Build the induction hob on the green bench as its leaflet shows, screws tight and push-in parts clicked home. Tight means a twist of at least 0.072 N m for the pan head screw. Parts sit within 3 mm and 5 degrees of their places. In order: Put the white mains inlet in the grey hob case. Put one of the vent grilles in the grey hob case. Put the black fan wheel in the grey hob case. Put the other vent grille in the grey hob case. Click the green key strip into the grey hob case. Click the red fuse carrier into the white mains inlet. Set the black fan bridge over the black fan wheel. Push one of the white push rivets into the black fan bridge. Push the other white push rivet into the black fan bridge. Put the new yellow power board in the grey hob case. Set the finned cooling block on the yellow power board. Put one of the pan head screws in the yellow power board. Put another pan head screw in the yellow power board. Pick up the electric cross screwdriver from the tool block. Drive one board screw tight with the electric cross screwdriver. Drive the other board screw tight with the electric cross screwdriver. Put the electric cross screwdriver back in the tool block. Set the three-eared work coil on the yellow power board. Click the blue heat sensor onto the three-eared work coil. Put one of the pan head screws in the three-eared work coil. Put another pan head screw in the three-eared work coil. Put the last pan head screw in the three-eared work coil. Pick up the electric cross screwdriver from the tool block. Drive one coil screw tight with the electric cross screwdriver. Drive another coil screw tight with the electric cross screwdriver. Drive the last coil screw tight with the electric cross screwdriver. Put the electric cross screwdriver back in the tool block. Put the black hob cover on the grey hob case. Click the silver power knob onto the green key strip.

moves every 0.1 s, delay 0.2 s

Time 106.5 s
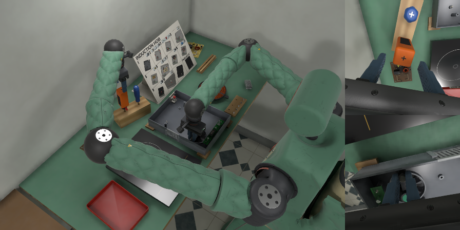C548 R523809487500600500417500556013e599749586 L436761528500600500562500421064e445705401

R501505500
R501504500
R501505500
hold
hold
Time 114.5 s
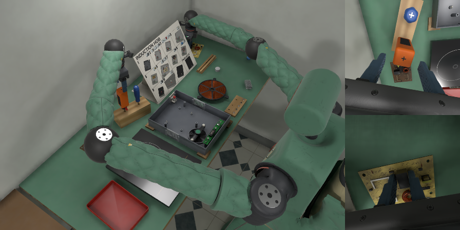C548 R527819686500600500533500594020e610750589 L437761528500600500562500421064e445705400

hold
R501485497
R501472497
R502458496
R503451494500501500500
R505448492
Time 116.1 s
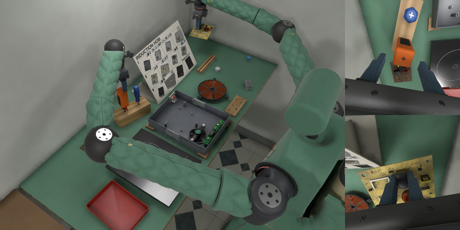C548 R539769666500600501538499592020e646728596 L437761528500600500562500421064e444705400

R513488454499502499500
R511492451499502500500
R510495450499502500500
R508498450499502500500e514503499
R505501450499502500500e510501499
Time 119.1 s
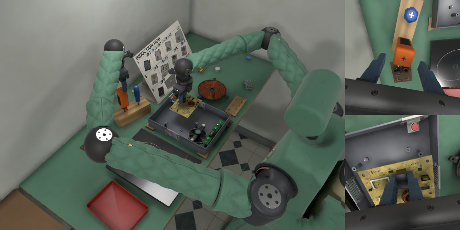C548 R507798535501600500555499584020e621738593 L437761528500600500562500421064e445705401

R497530497
R501519499
R502511499
R501504499
R500500499
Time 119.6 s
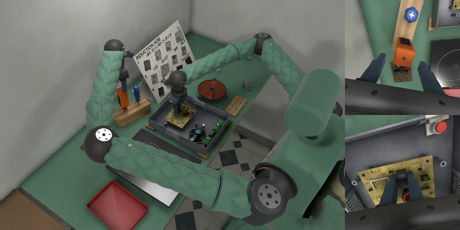C548 R505810534500600501556499583020e617745592 L437761528500600500562500421064e445705401

hold
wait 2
R501500499
R501502499
R501504499
R501504499
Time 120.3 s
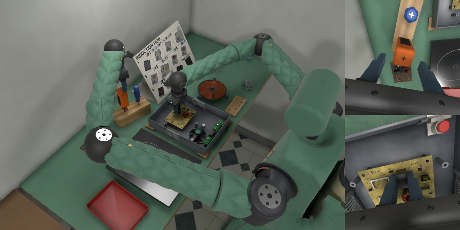C548 R505811534500600501556499583020e617745592 L437761528500600500562500421064e445705401

R500504499
R500504499
R501504499
R501504499
R500504499
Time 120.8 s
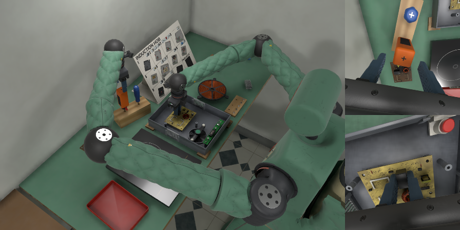C548 R505814534500600500556499583020e617747592 L437761528500600500562500421064e445705401

R500504499
hold
hold
hold
R501500499
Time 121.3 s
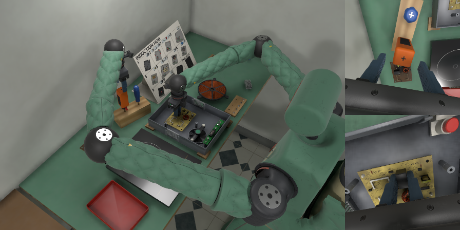C548 R505815534500600500555500583020e617748591 L437761528500600500562500421064e445705401

R501499499500500500514
R501499499500500500509
hold
hold
hold
hold
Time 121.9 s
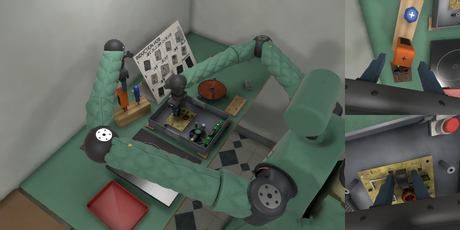C548 R505815534500600500555500583034e617748592 L437761528500600500562500421064e445705401

R500498499500500500505
hold
hold
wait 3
R501487499
R501475499
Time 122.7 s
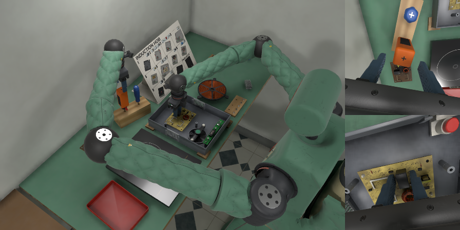C548 R505815534500600500555500583029e617748591 L437761528500600500562500421064e445705401

R501463499500501500500e499484501
R505461501500502500504
R518461510500504500500
R534468519500507500503
R548477527500510500500
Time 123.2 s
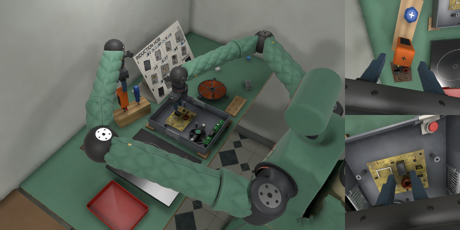C548 R510797537500600500559500581033e621740593 L436761528500600500562500421064e445704401

R556487531500512500500
R560493534500514500503e567498505
R559497533500515500506e566498501
R559498532500516499500
R558499531500516499500
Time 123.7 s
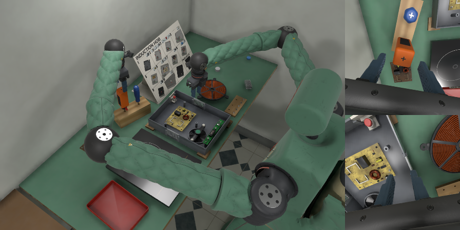C548 R535793552499600500574500567038e654737596 L437761528500600500562500421064e445705401

R558502532500517499500
R559503533500518500505
R559503532500518500500e562502483
R560504533500518499503e561498481
R558505532500517499500
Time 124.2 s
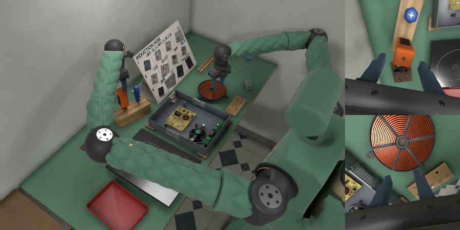C548 R565794569499600500591501541043e691738590 L437761529500600500562500421064e445705401

R557506531500516500500
R558508532501515500500
R556510531501513500504
R555516531500512499500
R550521527500510499500
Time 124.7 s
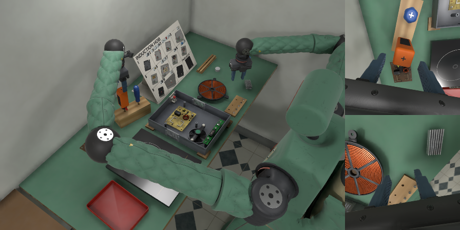C548 R598800588499600500599501512050e721738576 L437761528500600500562500421064e445705401

R535525519500508499500
R518525509501505500500
R505519503
R501511500
R500503499
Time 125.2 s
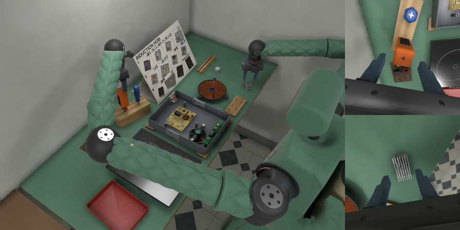C548 R610811596500600500600500502050e733738568 L437761528500600500562500421064e445706401

hold
hold
R500498498
hold
hold
R499498499
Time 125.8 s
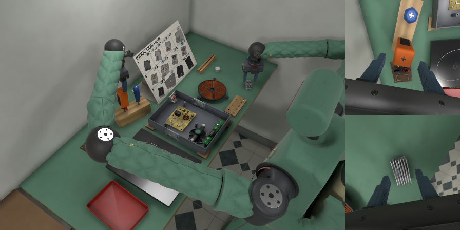C548 R610812596500600500600500503050e733738568 L437761528500600500562500421064e445705401

R499498498
R499498498
hold
hold
hold
R500503500
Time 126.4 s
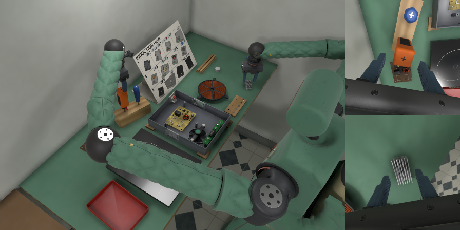C548 R610812596500600500600500503050e732738568 L437761528500600500562500421064e445705401

R501508500
R501510500
R501510499
R500509498
R500508498
R500504499
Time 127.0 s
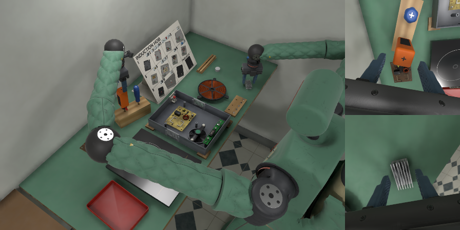C548 R610817596500600500600500503050e732739569 L437761528500600500562500421064e445705401

hold
hold
R500498498500500500460
R500498498500500500460
R500498499500500500460
R500498499500500500469
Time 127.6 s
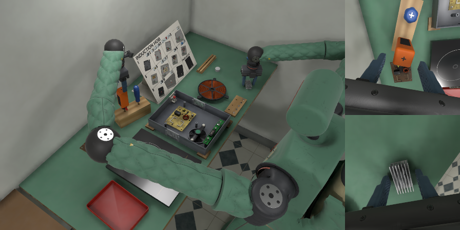C548 R610819596500600500600500503039e731739569 L437761528500600500562500421064e445705401

hold
hold
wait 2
R500487498500499500500
R497476496500498500500
R484468488500496500500
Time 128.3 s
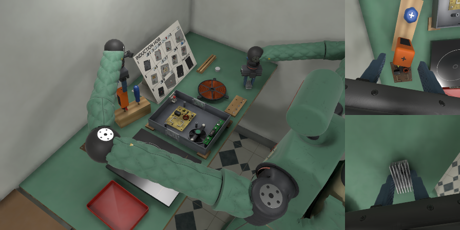C548 R610819596500600500600500503031e732739569 L437761528500600500562500421064e445705401

R470467478500494500500
R457471470500491500500
R452478466500490500500e455501530
R448482463500488500500e447500532
R448483463500487500500e444497531
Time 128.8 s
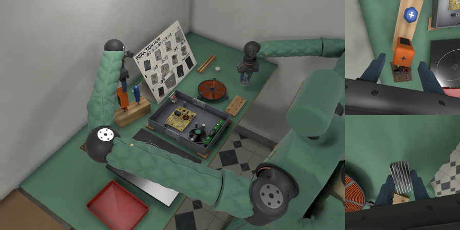C548 R597805587500600500599500513031e720739577 L437761528500600500562500421064e445705401

R449486463500486500500
R449486463500486500500
R449488462500485500500
R448488462500484500500
R448489462500484500500e431498519
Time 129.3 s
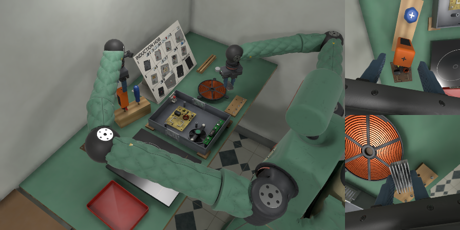C548 R570798568500600500593499536031e691738590 L437761528500600500562500421064e445705401

R448489463500484501500e431496515
R448489463500484501500
R449491463499485500500
R448493461500485500500
R448494462500486501500e428501500
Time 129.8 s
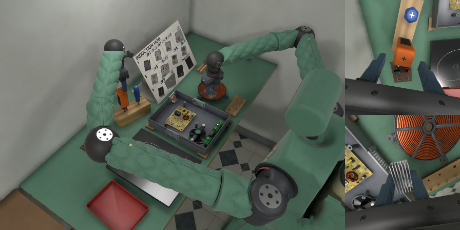C548 R543793549500600500579500562031e656737596 L437761528500600500562500421064e445705401

R448496462500487501500e429500495
R447498462500488500500e429502493
R449505463500489500500e431505489
R453512466500491501500
R468524476500494501500
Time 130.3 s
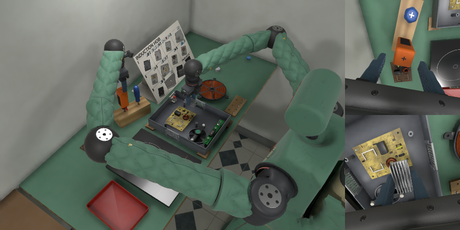C548 R516792529501600500562499578031e621736593 L437761528500600500562500421064e445705401

R484533487500496501500
R495534496
R500527499
R501518500
R501511499
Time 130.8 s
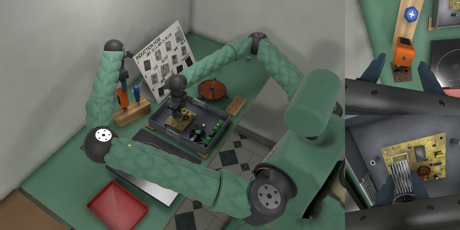C548 R504806521500600500555500583031e610744590 L437761528500600500562500421064e445705401

R501504499
hold
hold
hold
hold
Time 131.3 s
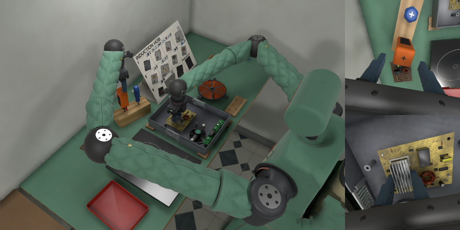C548 R505811521500600500555500583031e610746590 L437761528500600500562500421064e445705401

hold
R501499500
R502499500
hold
R501498500
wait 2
R500500498
R499503498
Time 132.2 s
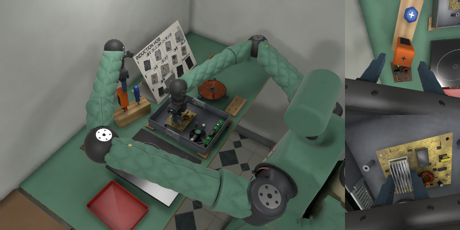C548 R505811521500600500555500583031e610746590 L437761528500600500562500421064e445705401

R500504498
R500504499
R501504499
R501504499
R501503499
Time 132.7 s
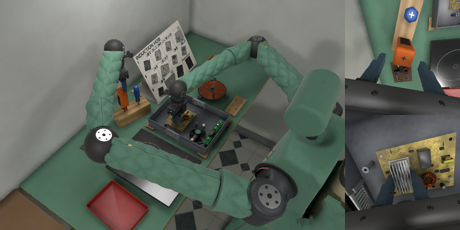C548 R505814521500600500555500583031e610748590 L437761528500600500562500421064e445705401

R500503499e495503498
R500502499e496500499
Re495502498
hold
hold
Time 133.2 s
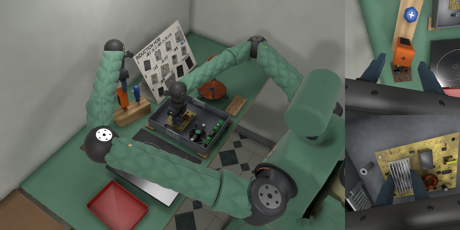C548 R505814521500600500555500583031e610747590 L437761528500600500562500421064e445705401

R501500499
R501498499500500500514
R501498499500500500508
hold
hold
hold
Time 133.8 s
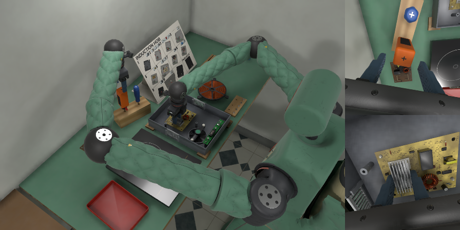C548 R505814521500600500555500583045e610747590 L436761528500600500562500421064e445705401

hold
hold
hold
R500487499
R501474499
R501463500
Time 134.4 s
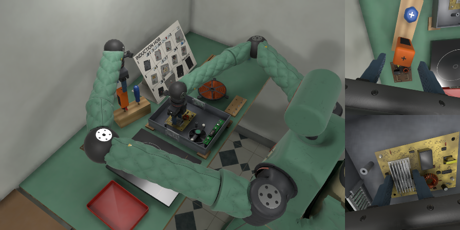C548 R504811521500600500555500583039e610747590 L436761528500600500562500421064e445705401

R505459500500500500503
R519461503500502500500
R536466507500503500492
R553478511500505499500e547491511
R564488513500506499489e559495511
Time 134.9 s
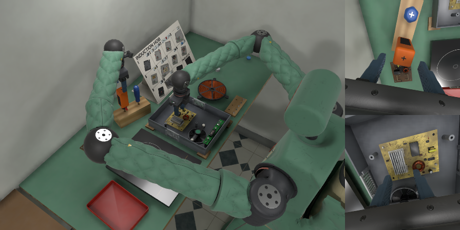C548 R512795522499600500557500582042e617738592 L436761528500600500562500421064e445705401

R568497514500507500500e566500509
R567502513500507500496e568504505
R567506513500507499500e571506502
R567508513500507499497e574507498
R566510513500507499500e573506493
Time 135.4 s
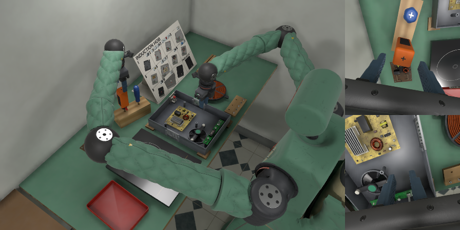C548 R545793530499600500566500575027e652737596 L437761528500600500562500421064e445705401

R564513513500507499500
R561520512500506499500
R554526510500505499497
R536529506
R519528503500502500500
